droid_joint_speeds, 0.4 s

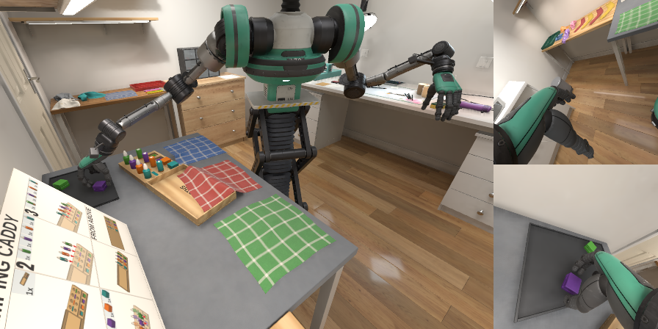R joints -30 42 41 82 16 -68 71, 181 -740 31, -2 0 -100, -11 -99 0, 49, tips 15 14 125, 23 79 125, 6 79 125, -10 40 66, -21 39 60. L joints -26 28 65 121 75 -97 -41, 240 502 221, 0 0 -100, -94 34 0, 96, tips 15 12 123, 21 -106 124, 4 -106 125, -13 -107 122, -28 -104 102. Torso joints 331. Base. Camera 940 -320 512, -84 14 -52, 18 98 -2

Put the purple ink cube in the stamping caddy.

[0.01, 0.00, -0.01, -0.01, 0.00, 0.01, 0.00, 0.60, 0.000, 0.018, 0.000, 0.000, -0.013, 0.000, 0.000, -0.013, 0.000, 0.000, 0.000, 0.000, 0.000, 0.000, 0.000, 0.00, 0.00, 0.00, 0.00, 0.00, 0.00, 0.00, 0.00, 0.000, 0.000, 0.000, 0.000, 0.000, 0.000, 0.000, 0.000, 0.000, 0.000, 0.000, 0.000, 0.000, 0.000, 0.000, 0.000, 0.000, 0.000, 0.000]
